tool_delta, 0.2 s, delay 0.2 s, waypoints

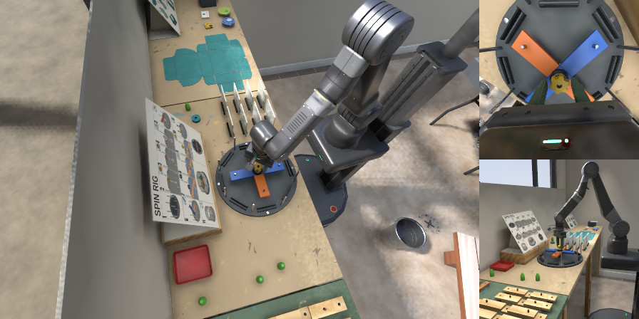R 91 816 409, 1 100 0, -89 1 45, 47. Base. Camera 917, 2 88 47, 100 -2 0

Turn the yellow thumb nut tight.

R500500500500499402500 B500499500
